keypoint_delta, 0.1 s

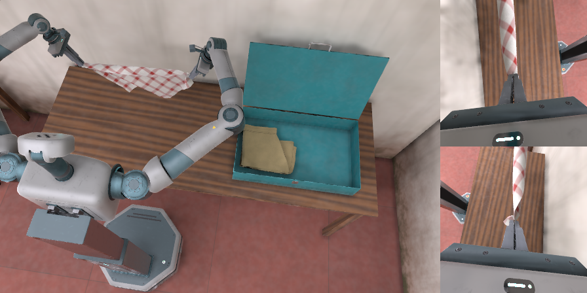R -126 1309 991, -46 88 9, 18 0 98, 2. L -675 1309 1066, 33 94 -3, -10 0 -99, 4. Base. Camera 2601, 1 91 42, 100 -1 0

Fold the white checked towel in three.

R501504500500500503499500495 L500504500499500496500500505 B500500500
